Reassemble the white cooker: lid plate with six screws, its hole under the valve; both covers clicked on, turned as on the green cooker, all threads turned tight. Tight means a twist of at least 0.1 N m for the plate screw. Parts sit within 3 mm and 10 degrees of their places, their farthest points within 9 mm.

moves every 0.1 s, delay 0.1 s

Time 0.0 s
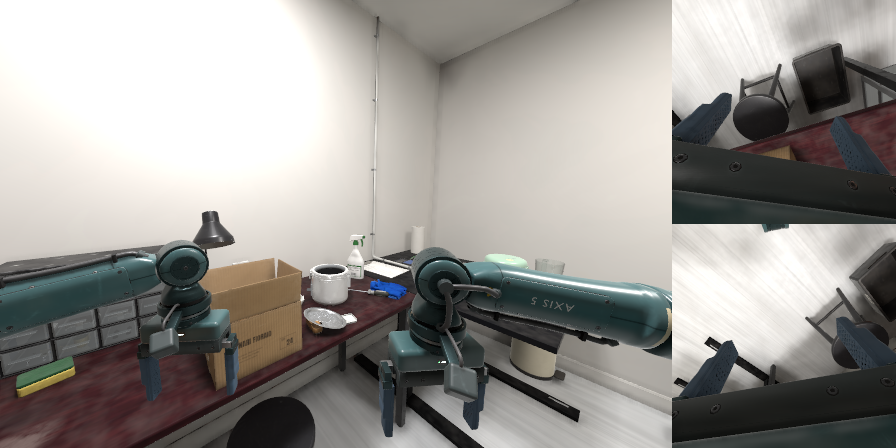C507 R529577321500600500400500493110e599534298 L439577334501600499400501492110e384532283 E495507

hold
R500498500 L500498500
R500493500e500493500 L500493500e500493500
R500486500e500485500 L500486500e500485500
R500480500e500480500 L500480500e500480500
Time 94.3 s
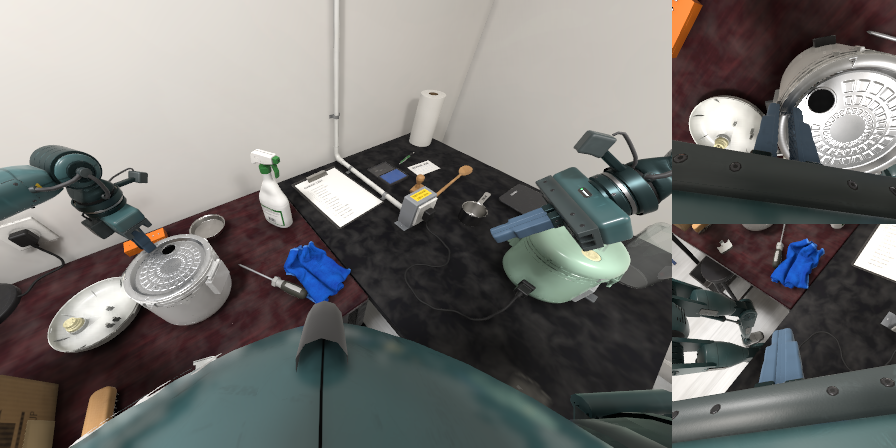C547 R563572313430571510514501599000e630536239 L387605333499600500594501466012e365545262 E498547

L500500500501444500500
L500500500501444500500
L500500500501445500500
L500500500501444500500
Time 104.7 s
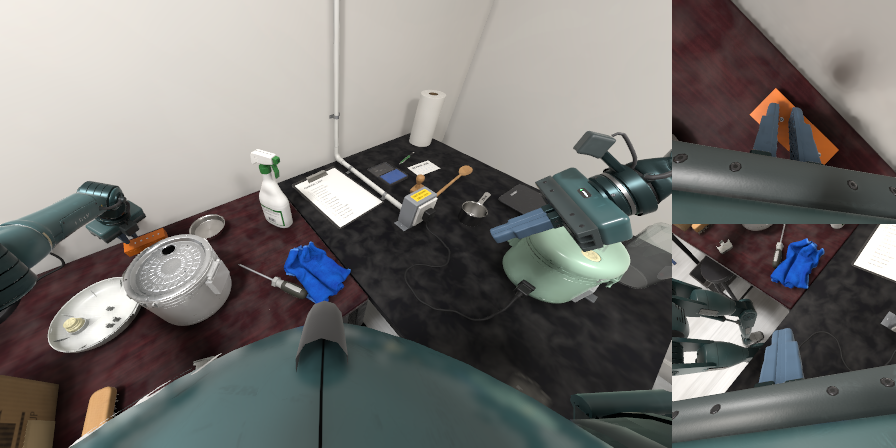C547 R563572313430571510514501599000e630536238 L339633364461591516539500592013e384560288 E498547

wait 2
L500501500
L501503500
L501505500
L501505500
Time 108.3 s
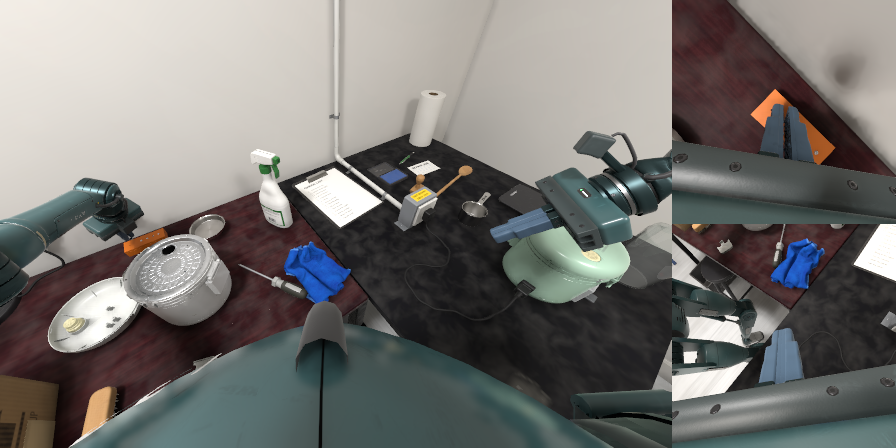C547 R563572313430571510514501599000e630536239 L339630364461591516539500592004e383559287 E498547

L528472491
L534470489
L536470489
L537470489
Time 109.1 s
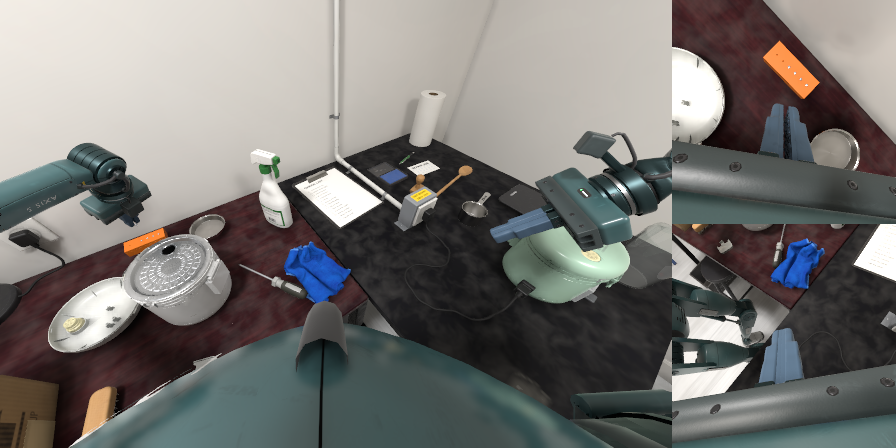C547 R563572313430571510514501599000e630536239 L365606356461591516539500592004e371548274 E498547

L543481487
L546489487
L548495486
L548499485500500500500e505501509
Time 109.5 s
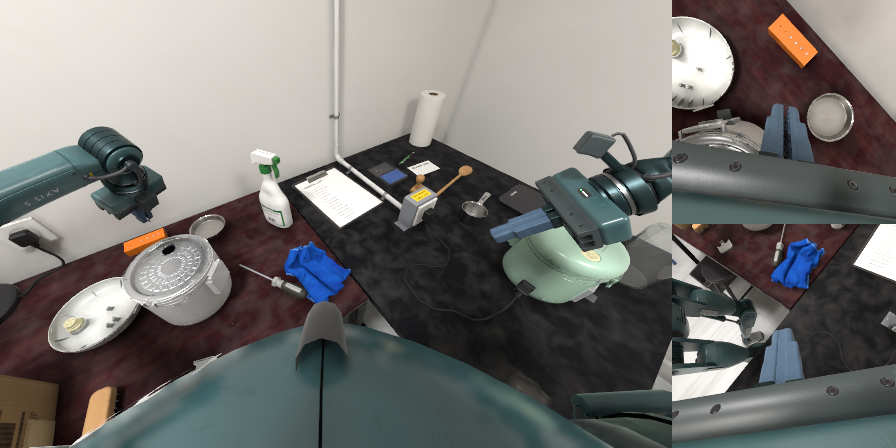C547 R563572313430571510514501599000e630536239 L383597350461591516539500592004e370547274 E498547

L548500486e507501512
L548500486500500499500
L545500486
L529500490
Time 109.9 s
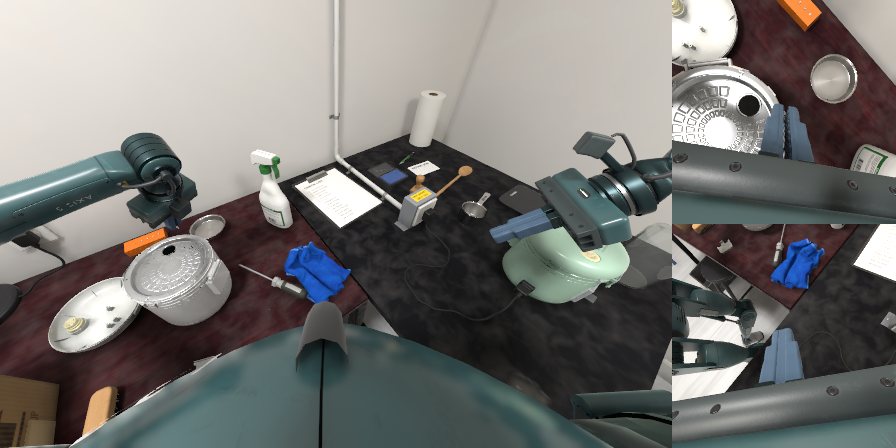C547 R563572313430571510514501599000e630536239 L404597343461591517539500592004e374548279 E498547

L510500497
hold
hold
L492504503
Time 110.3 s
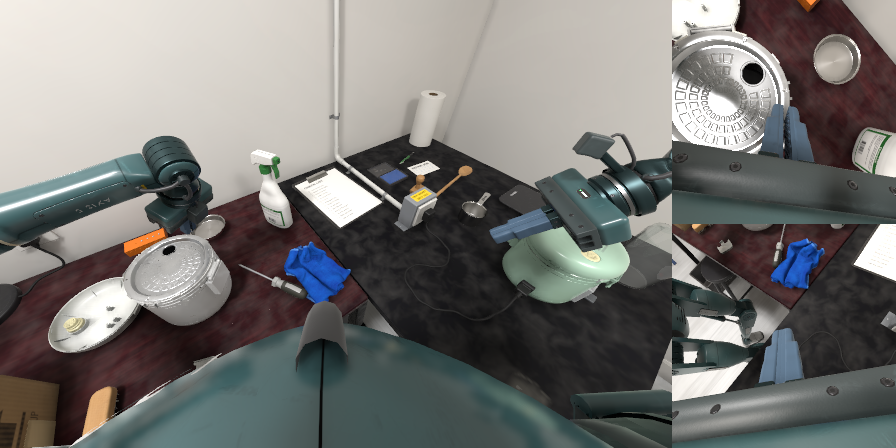C547 R563572313430571510514501599000e630536239 L411597340461591516539500592004e376549282 E498547

L484507506
L480509507
L481508506
L488508504500500501500
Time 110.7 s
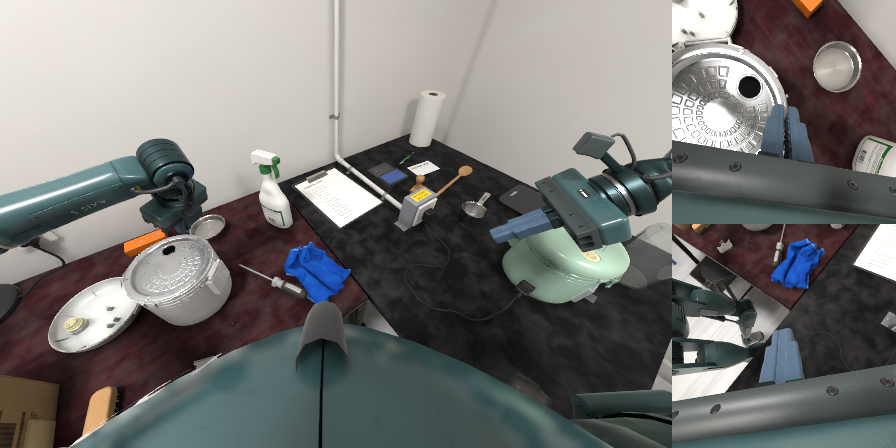C547 R563572313430571510514501599000e630536239 L406599342461591516539500592004e375550280 E498547

L496508502
L500505501
hold
hold
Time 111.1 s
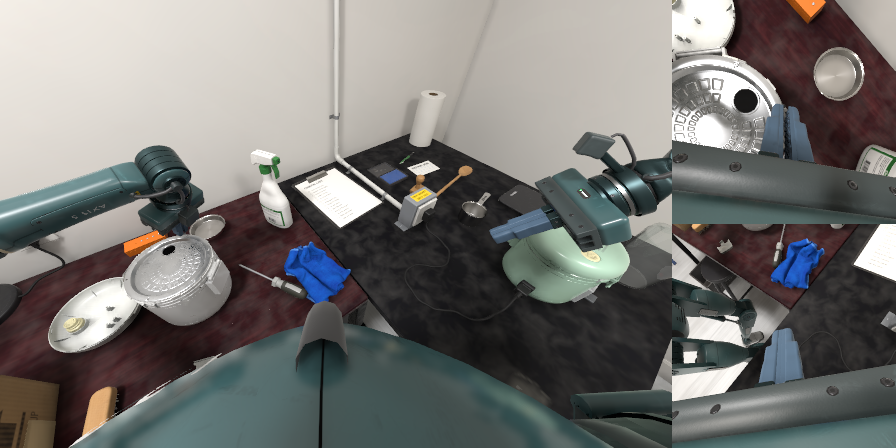C547 R563572313430571510514501599000e630536238 L403602344461591516539501592004e374550279 E498547

L500501500
L500503499
L500504499
L500505500
L500504500
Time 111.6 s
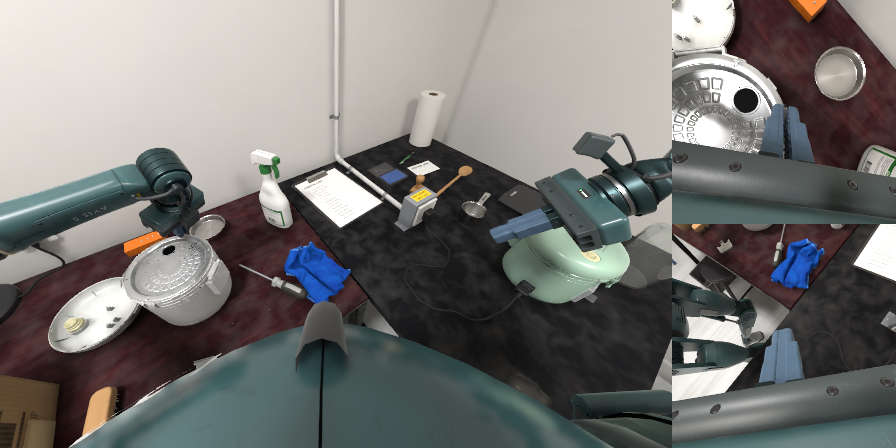C547 R563572313430571510514501599000e630536239 L403603343461591516539500592004e374551279 E498547

L500500500
hold
hold
hold
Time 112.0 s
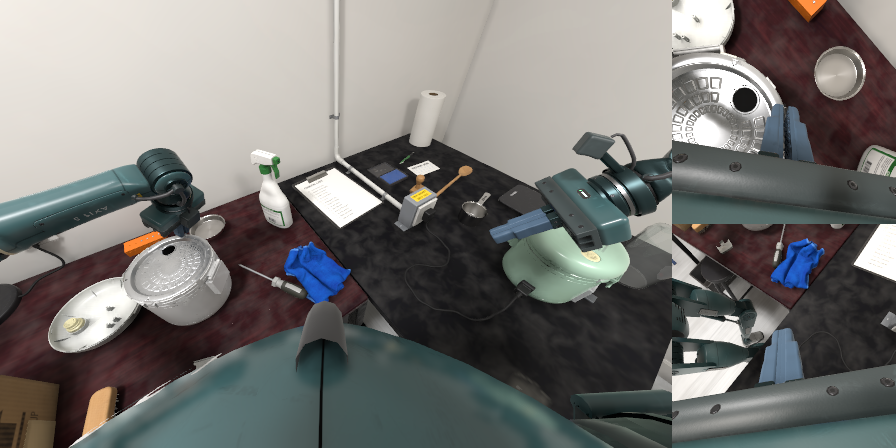C547 R563572313430571510514501599000e630536239 L403603344461591516539500592004e374551279 E498547

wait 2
L500500500501508500490
L500500500501516500500
L500500501500519500500
L500501500499519500500
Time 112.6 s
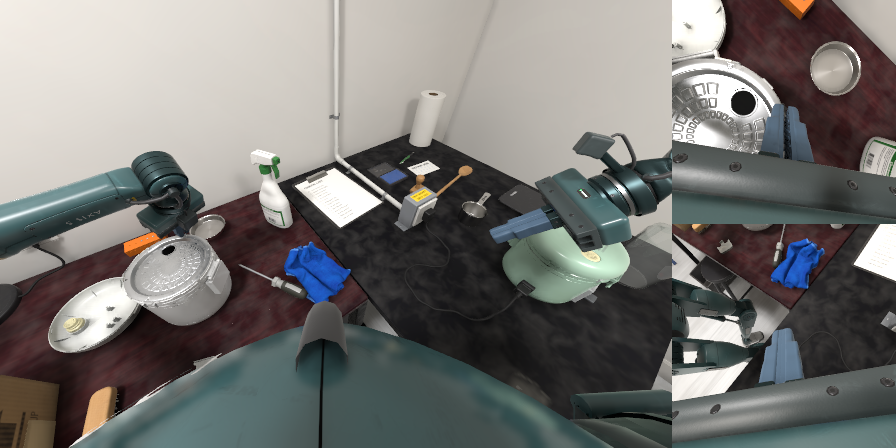C547 R563572313430571510514501599000e630536239 L403603344463590522549499587003e372550276 E498547

L501502501499517500500
L500502500499510500500
L500502500
hold
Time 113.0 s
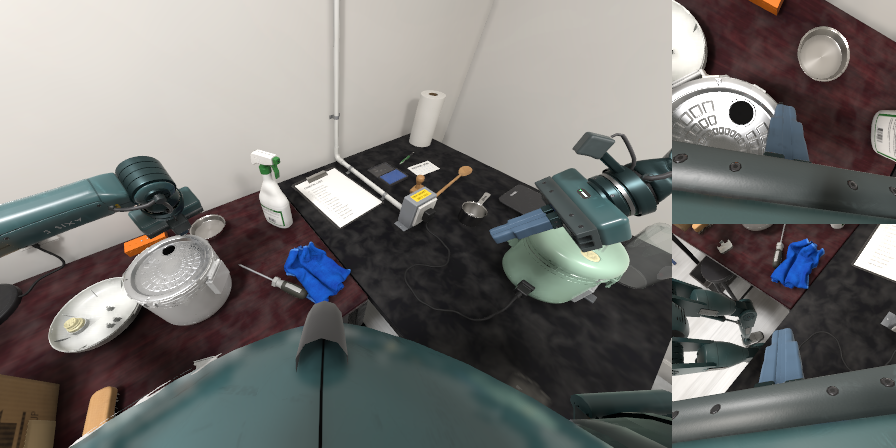C547 R563572313430571510514501599000e630536239 L403603344469590529568500574000e370549273 E498547

L500500500500500500500
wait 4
L500500500500500500512
hold
hold
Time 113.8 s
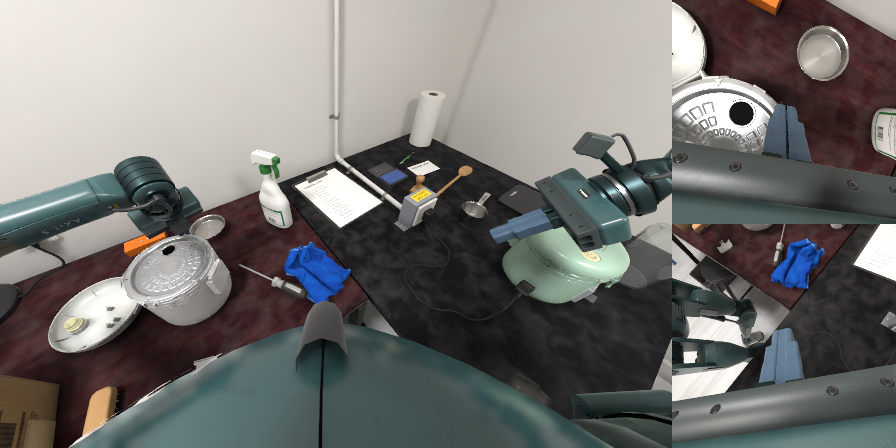C547 R563572313430571510514501599000e630536239 L403603344469590529568500573005e370549272 E498547

hold
hold
L500500500498500498500
L500500500496500495500
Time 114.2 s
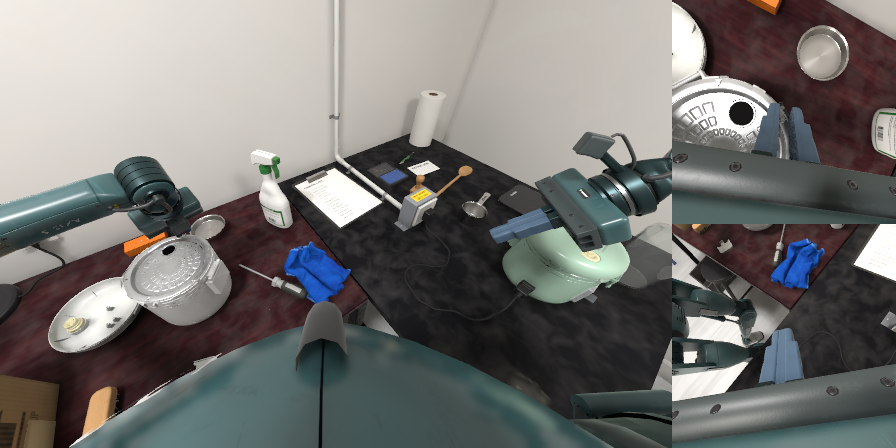C547 R563572313430571510514501599000e630536239 L403603344469591529568500573012e370549272 E498547

L501500499493500492500
L502501498490500490500
L502502498488500488500
L502503498488500488500
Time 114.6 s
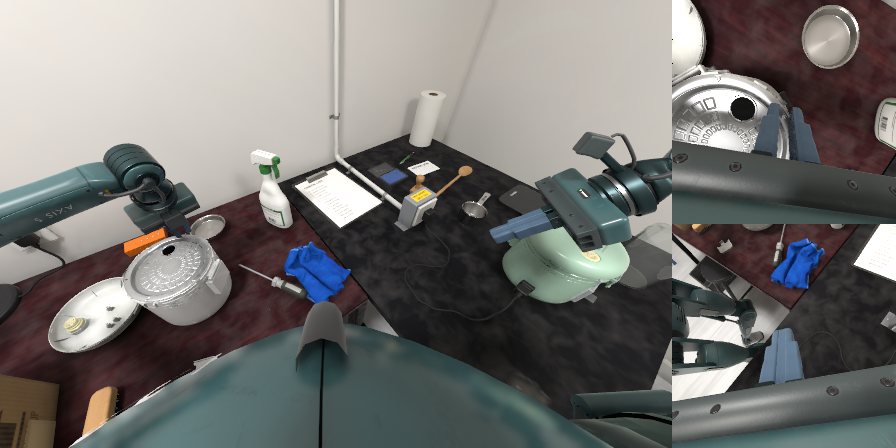C547 R563572313430571510514501599000e630536239 L404603343481597517568500573012e370549273 E498547

L502502498489500488500
L502501498490498488500
L502501499494482491500
L501502500498462496500
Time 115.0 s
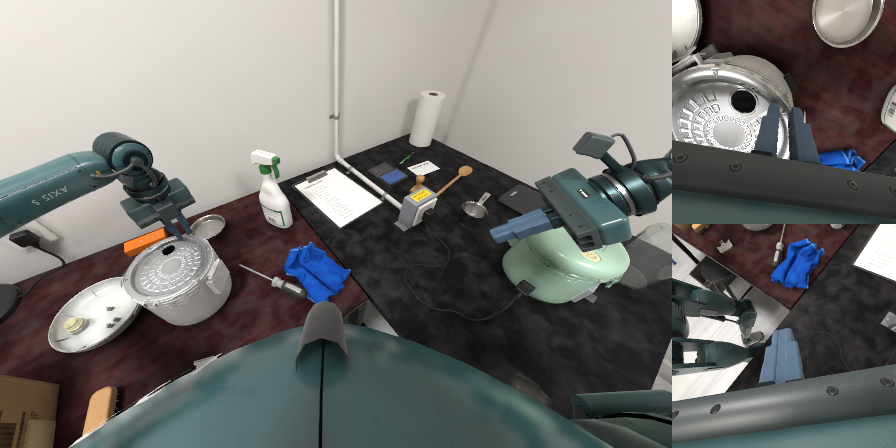C547 R563572313430571510514501599000e630536239 L405604343499600501565500576012e371549275 E498547

L500502500500451500500
L499501500500448500500
L500501500501448500500
L500501500501448500500e500500500
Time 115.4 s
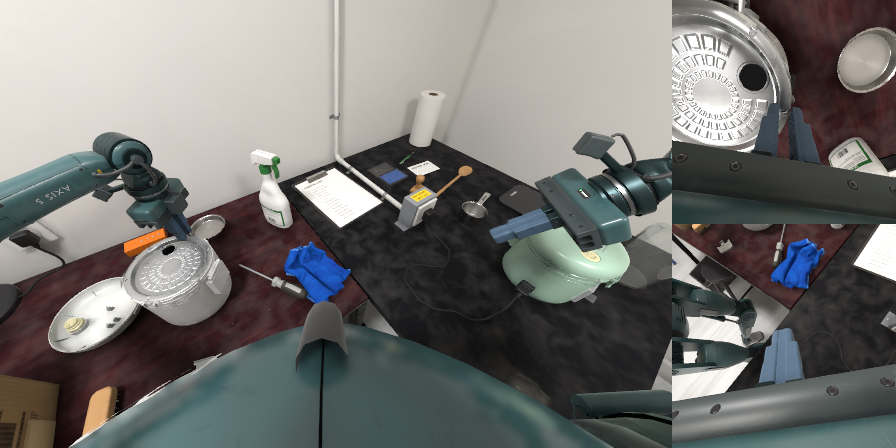C547 R563572313430571510514501599000e630536239 L405605343500600500497500600012e372550275 E498547

L500501500500448500500
L500501500500449500500
L500501500500466500500
L500500500500485500500
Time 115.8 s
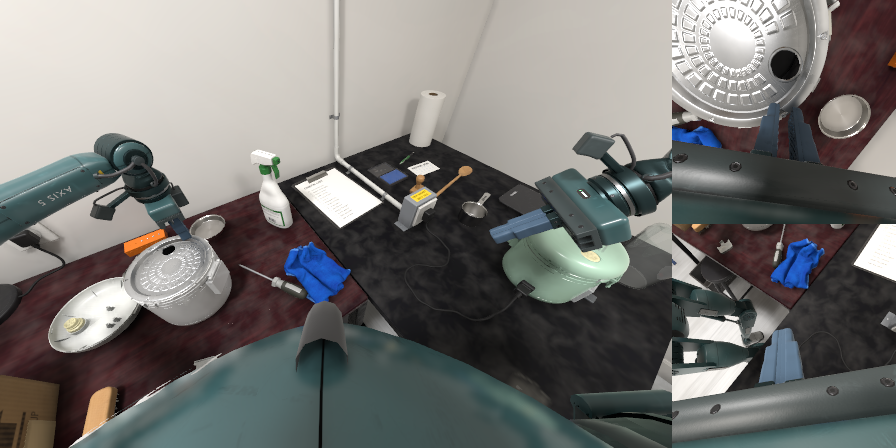C547 R563572313430571510514501599000e630536239 L405605343500600500431500572012e372551275 E498547

hold
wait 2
L500501500
L501502500501499500500
L501503500
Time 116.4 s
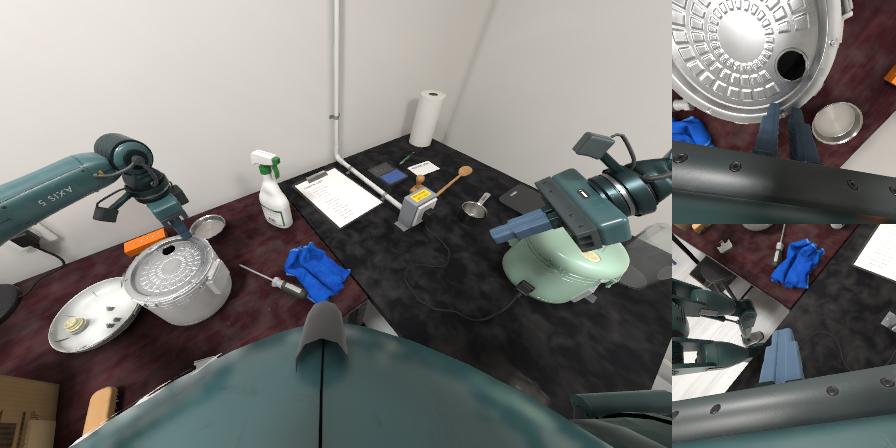C547 R563572313430571510514501599000e630536239 L405605343500600500426500568012e372551275 E498547

L500503500
L500500500
hold
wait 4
L500500500500500500488
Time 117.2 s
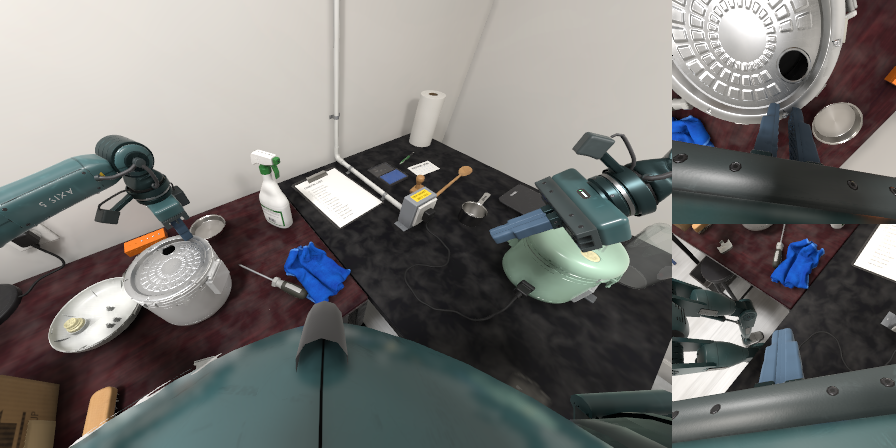C547 R563572313430571510514501599000e630536239 L405606343500600500426500567012e372551275 E498547

L499500501
hold
hold
L499500500500501500500
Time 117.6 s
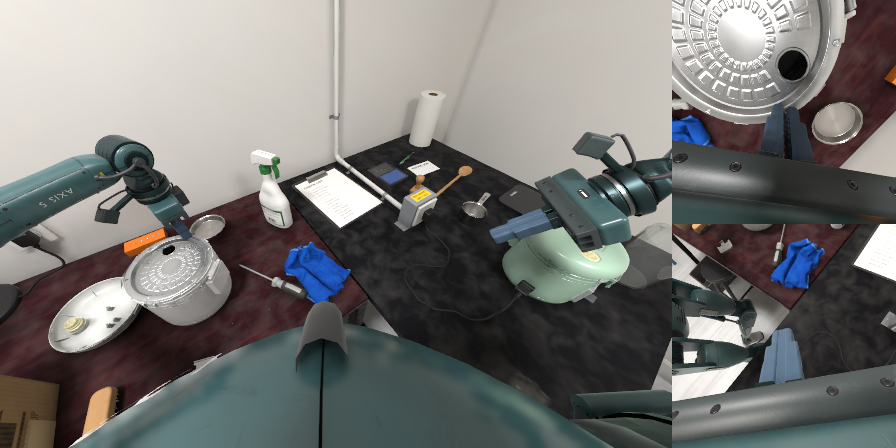C547 R563572313430571510514501599000e630536239 L405606343500600500426500567004e372551275 E498547

L499500500500518500500
L499500500500541501500
L499500500500553501500
L500500500499555501500
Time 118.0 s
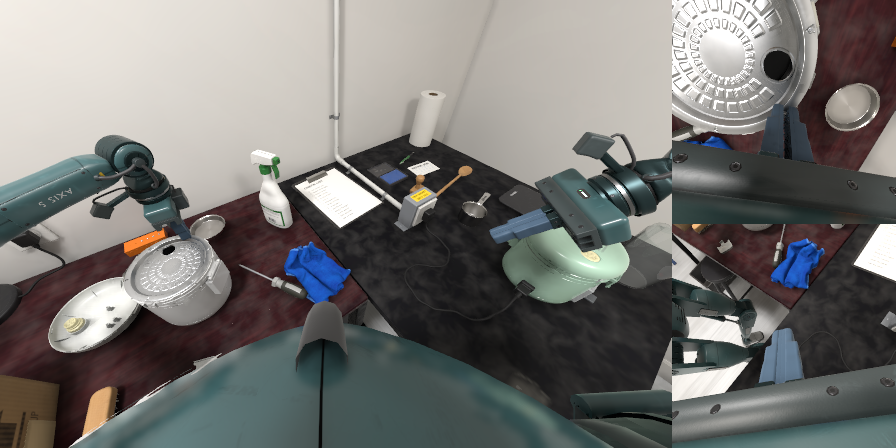C547 R563572313430571510514501599000e630536239 L405606343500600501458499591004e372551275 E498547

L500500500499556501500
L500500500499556500500
L500499500500556500500
L500499500500556500500
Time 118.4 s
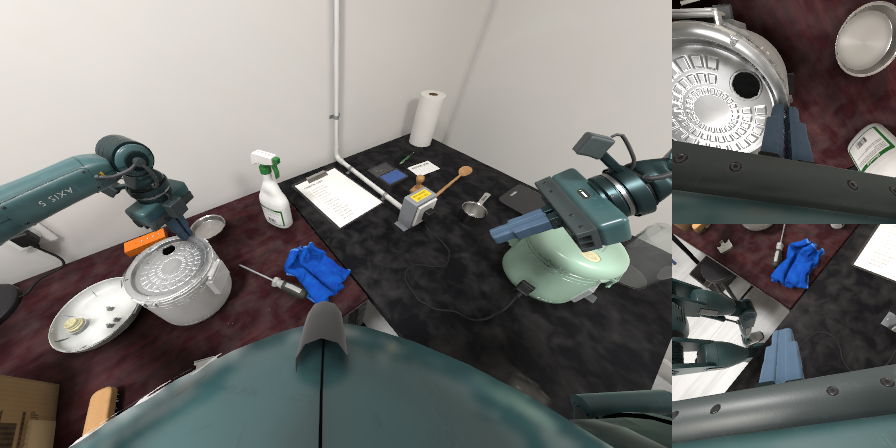C547 R563572313430571510514501599000e630536239 L405606343500600500539500592004e372551275 E498547

L500500500499556501500
L499500500499556501500
L499500500500556500500
L499500500500557500500e499495500
